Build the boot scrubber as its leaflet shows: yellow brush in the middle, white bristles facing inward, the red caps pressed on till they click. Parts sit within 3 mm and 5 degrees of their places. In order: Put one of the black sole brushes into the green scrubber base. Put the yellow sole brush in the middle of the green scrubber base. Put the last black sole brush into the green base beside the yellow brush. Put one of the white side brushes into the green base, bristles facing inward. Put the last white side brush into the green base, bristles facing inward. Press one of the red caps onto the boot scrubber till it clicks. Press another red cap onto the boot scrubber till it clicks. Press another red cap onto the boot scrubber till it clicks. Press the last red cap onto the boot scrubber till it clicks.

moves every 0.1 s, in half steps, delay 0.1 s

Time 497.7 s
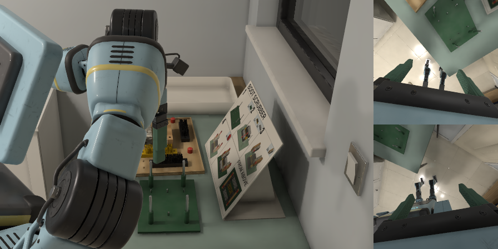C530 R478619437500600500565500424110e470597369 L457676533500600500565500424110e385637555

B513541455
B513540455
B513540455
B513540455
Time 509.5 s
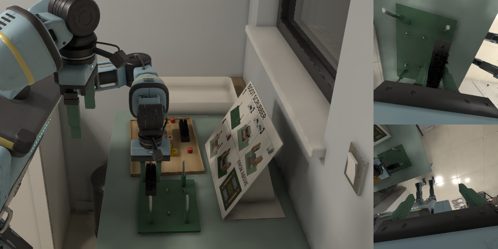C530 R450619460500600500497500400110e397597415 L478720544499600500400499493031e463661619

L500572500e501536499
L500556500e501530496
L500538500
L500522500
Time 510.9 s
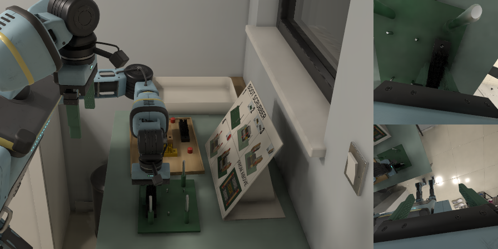C530 R450619460500600500497500400110e397597415 L478737544500600500400500494031e463669618

hold
hold
L501500501500500500514
L501500501500500500509
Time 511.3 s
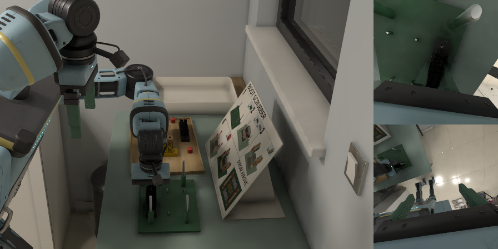C530 R450619460500600500497500400110e397597415 L478737544500600500400500494032e463669618

hold
hold
L499494499
L500478500
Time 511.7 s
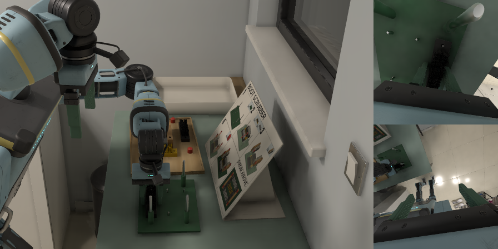C530 R450619460500600500497500400110e397597415 L478736544500600500400500493040e463669618

L500454500
L499426501
L499406507500504500500
L502398518500512500500e490442518
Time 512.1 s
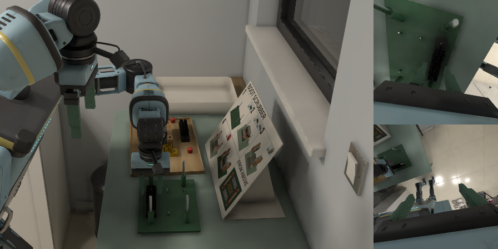C530 R450619460500600500497500400110e397597415 L478722544500600500400500495040e463662620

L502408533500520500510
L503434545500528500500
L503464557501534501500
L505484561501538501500
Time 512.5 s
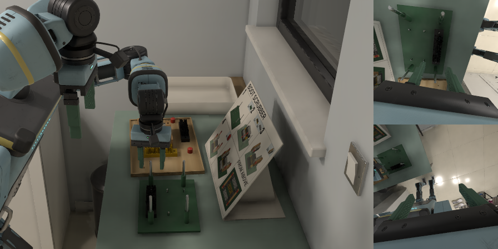C530 R450619460500600500497500400110e397597415 L479707552500600499401500511050e460655625

L506498559500538500500
L505504558500538500500
L503504559500536500500
L505506561501536499500
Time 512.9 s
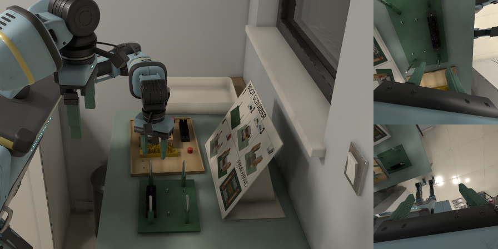C530 R450619460500600500497500400110e397597415 L480707565500600499408500538050e454656636

L506510559501538499500e466504543
L505512558501538501500e466502540
L503512559501538501500
L503514559500538500500
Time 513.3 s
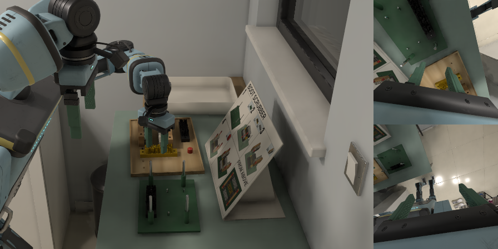C530 R450619460500600500497500400110e397597415 L481709579500600500424500565050e445658647

L503518559500536500500
L506520559500536500500
L505520558501538499500
L505524558501538499500
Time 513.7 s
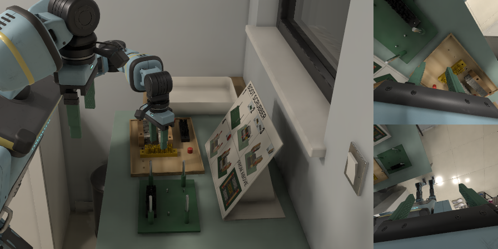C530 R450619460500600500497500400110e397597415 L482713592500600500445500583050e437661654

L503526559500538500500
L505526561500536500500
L506526559500536500500
L505526558500536500500
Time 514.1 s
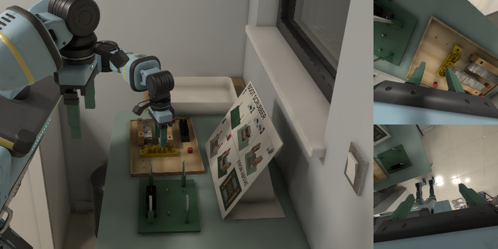C530 R450619460500600500497500400110e397597415 L482718603500600500466500594050e430663659

L503522551500532500500e473500516
L502516538501526499500
L502510524501516499500
L501506513500508500500
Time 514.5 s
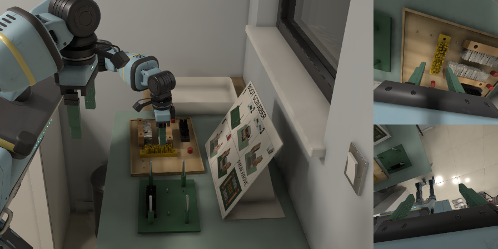C530 R450618460500600500497500400110e398598416 L483722613500600500489500599050e424664663

hold
hold
hold
hold
L487506499
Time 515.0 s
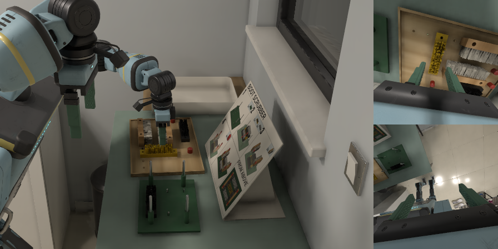C530 R450619460500600500497500400110e398598416 L483723614500600500490500599050e424664663

L475516497
L472530497
L476542499
L487546499
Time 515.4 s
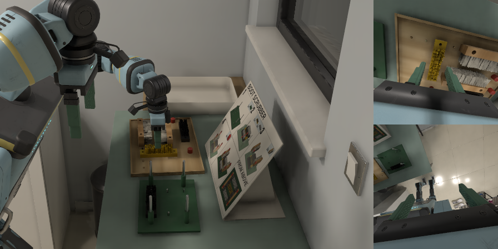C530 R450619460500600500497500400110e398598416 L478729614500600500490500599050e420666664

L497544500
L500536500
L500526500
L500514500
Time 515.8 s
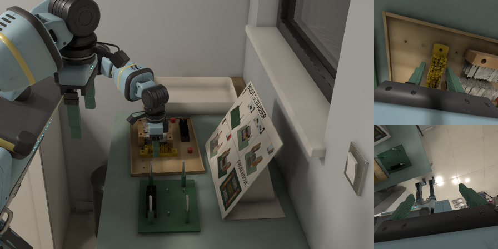C530 R450619460500600500497500400110e398598416 L477737614500600500490500599050e421668664

hold
hold
L500500500500500500470
hold
hold
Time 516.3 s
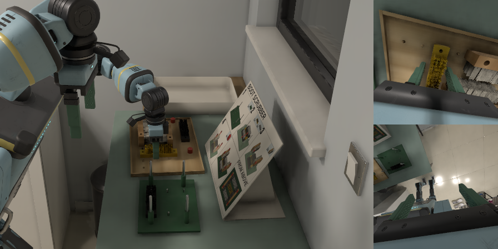C530 R450619460500600500497500400110e398598416 L477737614500600500490500599042e421669664

hold
hold
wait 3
L500480500
L500456500
